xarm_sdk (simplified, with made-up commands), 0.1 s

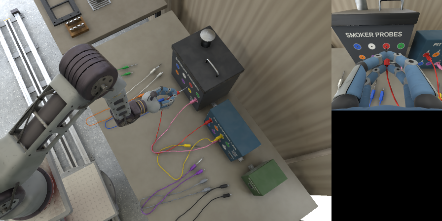R 760 128 189, 94 5 -34, 5 -100 0, 0, tips 18 -5 147, 18 6 148, -18 9 148, -18 -9 148. Base. Camera 538 -224 1175, 15 29 -95, 88 -47 0
arm.set_servo_cartesian([759.9, 128.3, 188.6, 179.3, -70.3, 3.7])
arm.set_gripper_position(0)
arm.move_thumb(18.2, -4.9, 146.9)
arm.move_index(18.4, 5.9, 147.5)
arm.move_middle(-18.4, 8.8, 147.6)
arm.move_ring(-18.4, -8.5, 147.8)
base.move(0.0, 0.0, 0.0)

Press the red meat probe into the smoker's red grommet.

arm.set_servo_cartesian([762.2, 130.5, 185.6, 179.4, -70.4, 3.7])
arm.set_gripper_position(2)
arm.move_thumb(18.2, 5.9, 141.9)
arm.move_index(18.4, -10.2, 139.7)
arm.move_middle(-18.4, -8.0, 139.9)
arm.move_ring(-18.4, 8.5, 140.3)
base.move(0.0, 0.1, 0.0)
